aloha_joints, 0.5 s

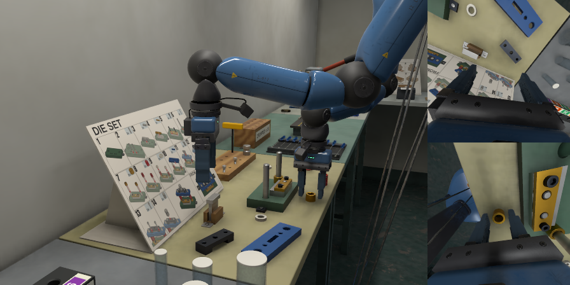R joints -47 -4 90 0 -86 153, 305 21 24, 0 0 -100, 96 -29 0, 42. L joints 7 22 81 0 -103 -7, 565 271 162, 0 0 -100, 0 100 0, 94. Torso joints 807. Base. Camera 440 1158 450, 12 -96 -25, -99 -12 0
[0.114, 0.385, 1.418, 0.000, -1.803, -0.114, 1.00, -0.812, -0.068, 1.571, -0.001, -1.505, 2.674, 0.45, 0.807, 0.000, 0.000, 0.000]

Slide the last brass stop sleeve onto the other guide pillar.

[0.114, 0.384, 1.419, 0.000, -1.803, -0.114, 1.00, -0.811, -0.068, 1.608, -0.001, -1.544, 2.673, 0.00, 0.807, 0.000, 0.000, 0.000]
